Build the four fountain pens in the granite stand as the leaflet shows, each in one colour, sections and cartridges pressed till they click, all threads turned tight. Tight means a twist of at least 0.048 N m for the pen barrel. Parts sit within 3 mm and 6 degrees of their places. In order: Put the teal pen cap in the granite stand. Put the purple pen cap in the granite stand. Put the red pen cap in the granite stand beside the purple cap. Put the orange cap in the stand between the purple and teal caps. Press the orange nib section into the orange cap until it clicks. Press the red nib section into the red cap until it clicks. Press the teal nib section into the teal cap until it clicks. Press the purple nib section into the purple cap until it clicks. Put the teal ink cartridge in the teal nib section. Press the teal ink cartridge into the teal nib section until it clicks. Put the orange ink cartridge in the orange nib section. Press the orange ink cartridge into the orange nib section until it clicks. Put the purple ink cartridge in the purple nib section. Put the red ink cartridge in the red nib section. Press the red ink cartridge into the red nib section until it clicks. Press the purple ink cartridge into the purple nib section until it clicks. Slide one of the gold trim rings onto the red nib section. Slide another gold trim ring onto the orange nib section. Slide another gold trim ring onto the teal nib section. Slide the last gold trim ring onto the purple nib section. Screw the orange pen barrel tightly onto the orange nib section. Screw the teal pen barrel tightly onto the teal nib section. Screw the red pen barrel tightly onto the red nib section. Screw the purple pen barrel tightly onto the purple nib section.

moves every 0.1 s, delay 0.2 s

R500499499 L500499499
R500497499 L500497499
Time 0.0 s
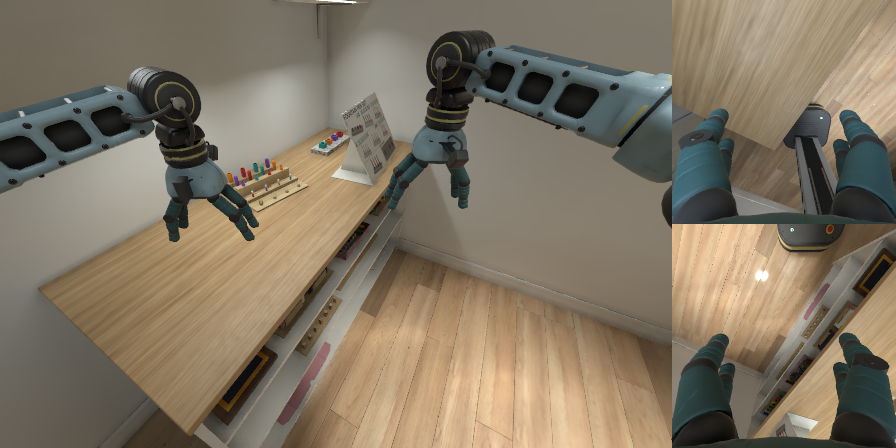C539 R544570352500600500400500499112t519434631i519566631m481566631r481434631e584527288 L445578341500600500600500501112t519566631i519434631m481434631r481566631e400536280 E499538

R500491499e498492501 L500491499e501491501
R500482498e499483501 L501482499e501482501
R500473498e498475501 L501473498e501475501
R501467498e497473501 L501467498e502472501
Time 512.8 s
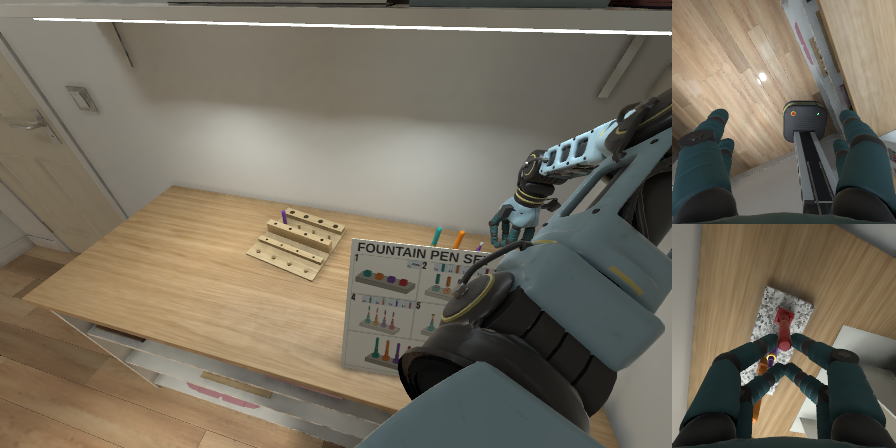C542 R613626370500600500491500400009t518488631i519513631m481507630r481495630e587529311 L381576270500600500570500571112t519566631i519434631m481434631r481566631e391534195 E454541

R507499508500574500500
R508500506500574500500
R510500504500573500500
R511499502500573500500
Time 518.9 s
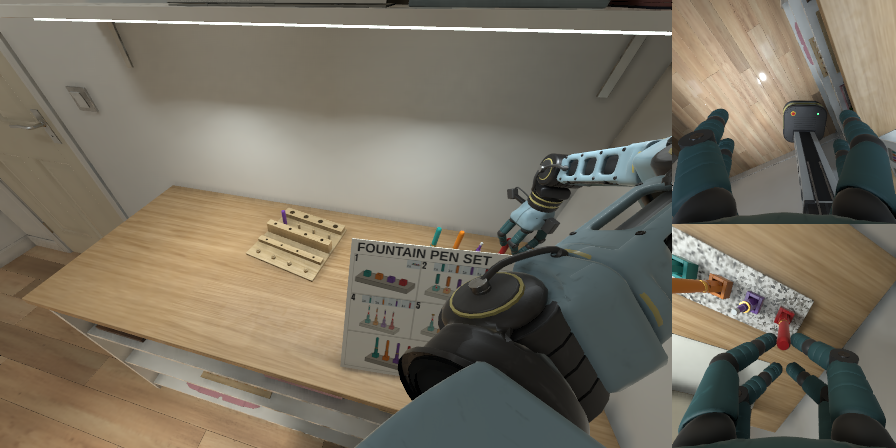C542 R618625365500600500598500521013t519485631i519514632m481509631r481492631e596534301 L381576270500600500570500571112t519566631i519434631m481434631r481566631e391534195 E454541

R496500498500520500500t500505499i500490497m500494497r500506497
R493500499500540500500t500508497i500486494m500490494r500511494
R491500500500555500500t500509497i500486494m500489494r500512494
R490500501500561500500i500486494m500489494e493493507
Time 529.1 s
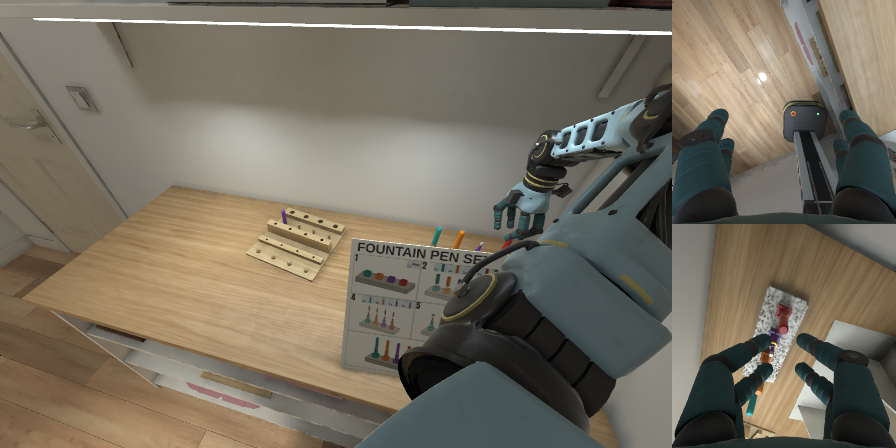C542 R612615369500600500513500401025t518479631i519521631m481520631r481479631e588524306 L381576270500600500570500571112t519566631i519434631m481434631r481566631e391534195 E454541

B531516510
B542521513
B548524514
B549525515
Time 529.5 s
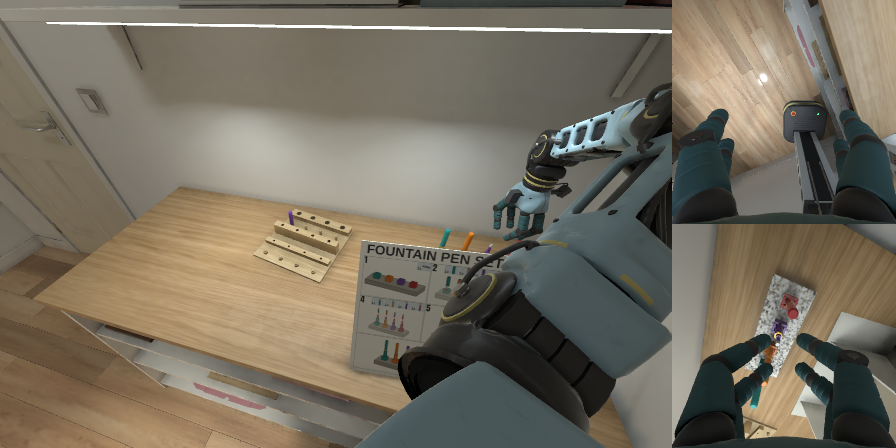C542 R611615369499600500512500401025t518479631i519521631m481520631r481479631e583524307 L380576269499600500570500571112t519566631i519434631m481434631r481566631e386535195 E454541

B547524514
B540521512
B530516509
B518510506
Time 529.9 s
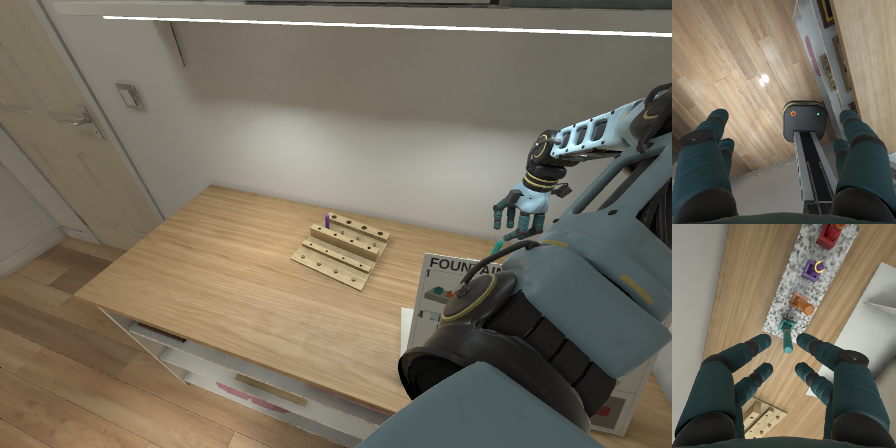C542 R613615369500600499512499401025t518479631i519521631m481520631r481479631e587524306 L382577269500600500570500571112t519566631i519434631m481434631r481566631e390534194 E454541

B509504503
B510504503
B520508506
B533514509
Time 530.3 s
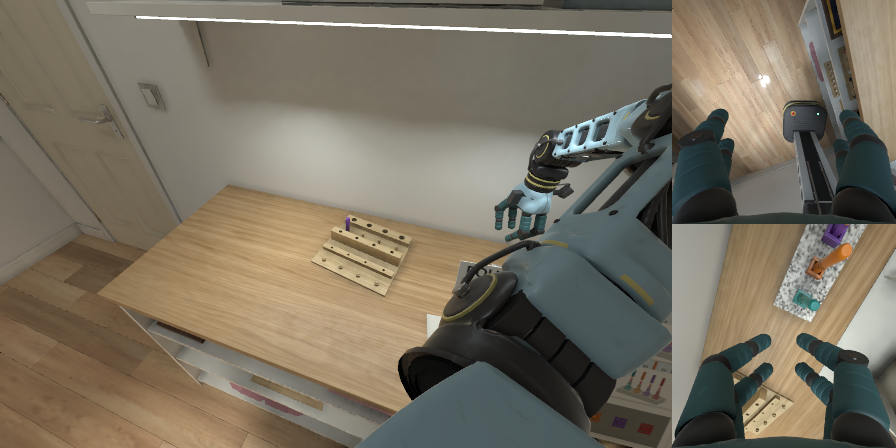C542 R613615369500600500512500401025t518479631i519521631m481520631r481479631e588524306 L382576269500600500570500571112t519566631i519434631m481434631r481566631e391534195 E454541

B543518512
B549520514
B550521514
B547520513
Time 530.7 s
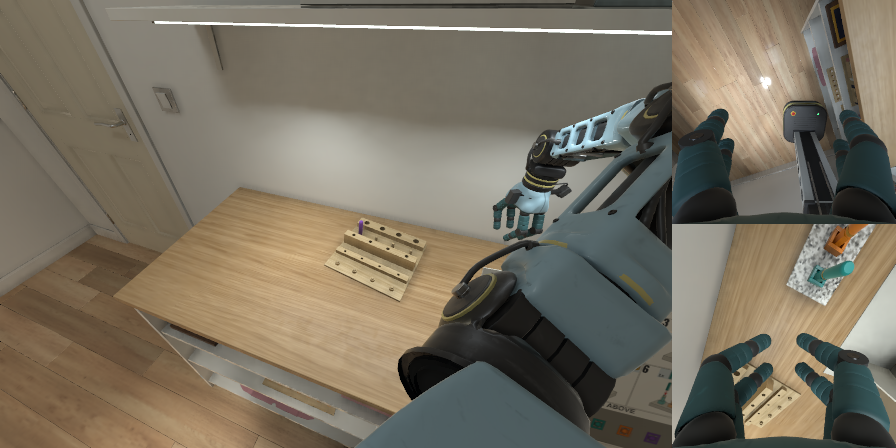C542 R611615369500600500512500401025t518479631i519521631m481520631r481479631e584524307 L380576269500600500570500571112t519566631i519434631m481434631r481566631e387535195 E454541

B540516511
B530512508
B517507505
hold
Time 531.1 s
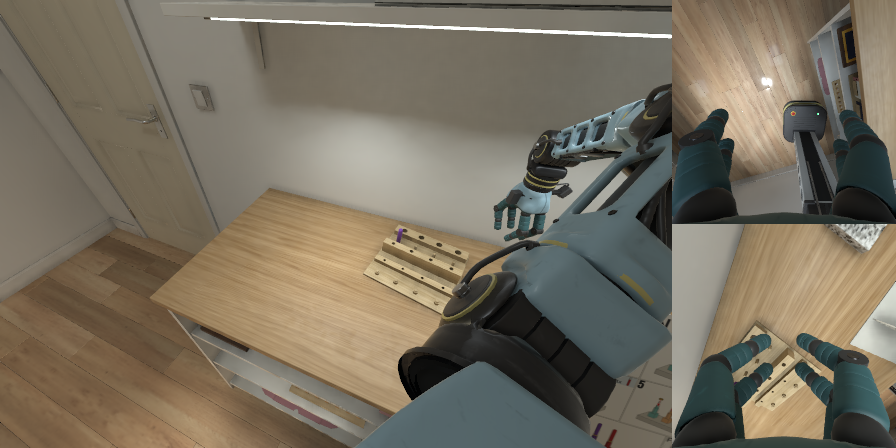C542 R613615369500600500512500401025t518479631i519521631m481520631r481479631e588524306 L382577269500600500570500571112t519566631i519434631m481434631r481566631e391534194 E454541

hold
hold
R500500500
hold
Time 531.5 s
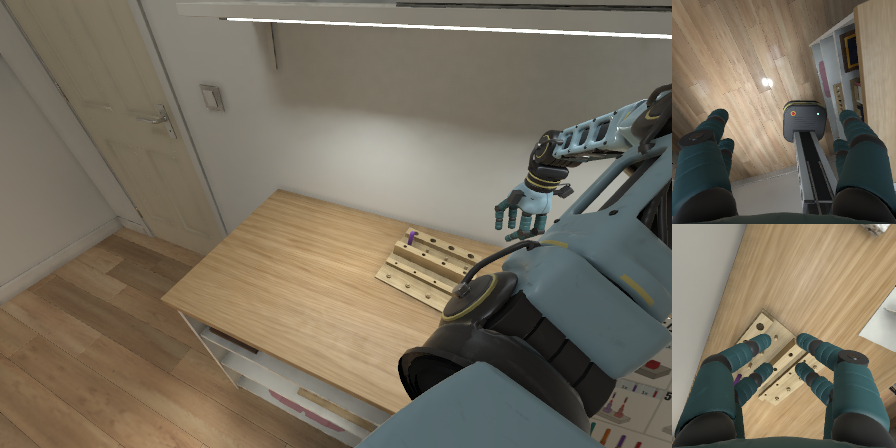C542 R613615369500600500512500401025t518479631i519521631m481520631r481479631e589524305 L382576269500600500570500571112t519566631i519434631m481434631r481566631e391534194 E454541

hold
hold
hold
hold
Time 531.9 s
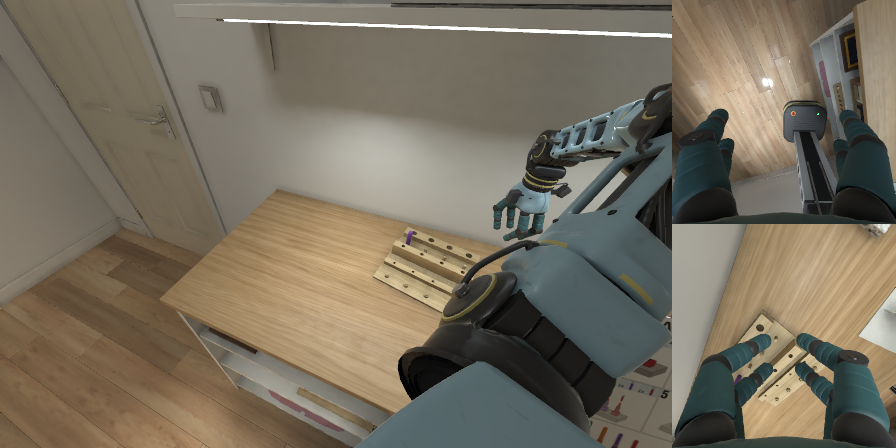C542 R612615369500600500512500401025t518479631i519521631m481520631r481479631e589524305 L381577269500600500570500571112t519566631i519434631m481434631r481566631e392534194 E454541

hold
hold
R491495501500490500500
R483492504500479500500
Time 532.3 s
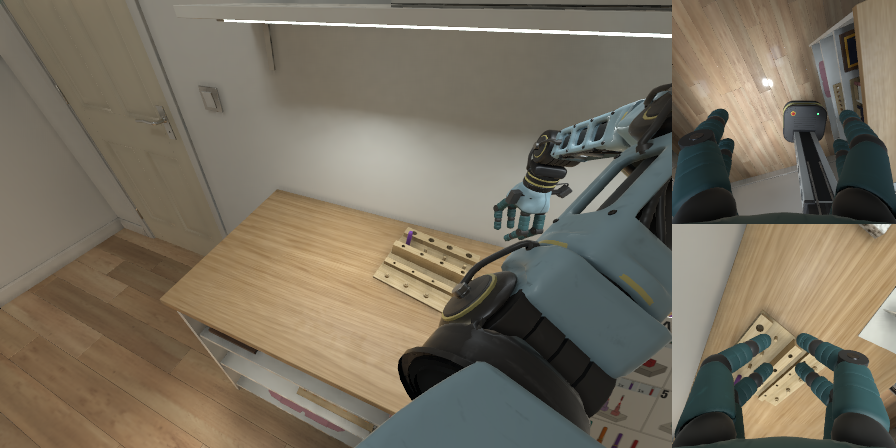C542 R612615369500600500512500401025t518479631i519521631m481520631r481479631e588524306 L381576270500600500570500571112t519566631i519434631m481434631r481566631e391534195 E454541

R471497509500463500500
R463507513500451500500
R457515516500444500500
R456517518501441500500
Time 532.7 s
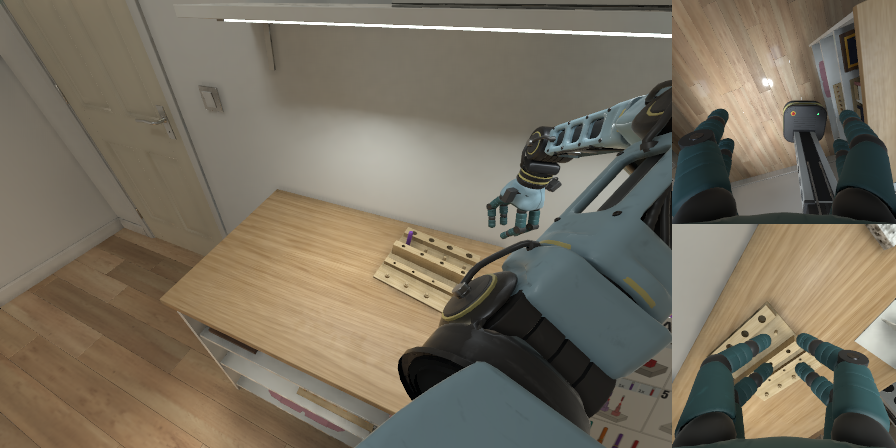C542 R606614372500600499540499408025t518479631i519521631m481520631r481479631e588525306 L381576270500600500570500571112t519566631i519434631m481434631r481566631e391534195 E454541

R456518519501440501500
R457517520501440501500
R458517521500440501500
R459517523501440500500
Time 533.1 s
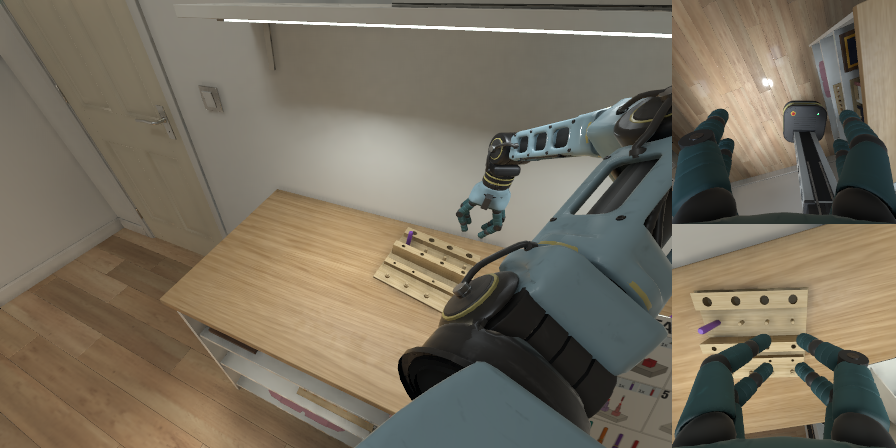C542 R591620378500600499590499457025t518479631i519521631m481520631r481479631e589531311 L381576269500600500570500571112t519566631i519434631m481434631r481566631e391534194 E454541

R459518525501440500500
R459519527501441501500
R461521526501444501500
R466524524501451501500
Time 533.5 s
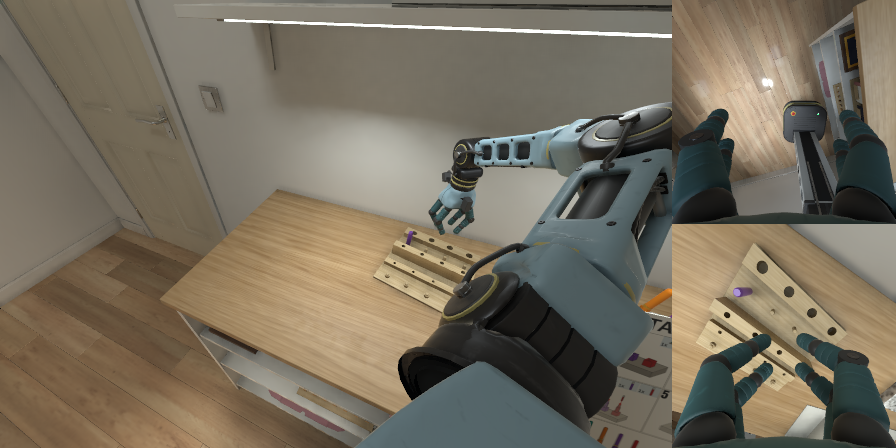C542 R576626387501600500596500528025t518479631i519521631m481520631r481479631e587543319 L381576269500600500570500571112t519566631i519434631m481434631r481566631e391534195 E454541

R476528516501466500500
R487528508501481500500
R495520502
hold
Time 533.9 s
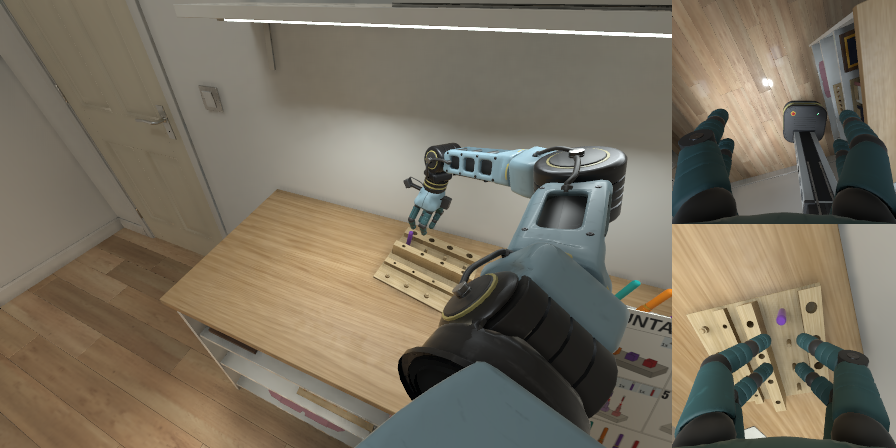C542 R566635395500600499568501573025t518479631i519521631m481520631r481479631e583557324 L381576269500600500570500571112t519566631i519434631m481434631r481566631e391534194 E454541

hold
hold
hold
R500505499
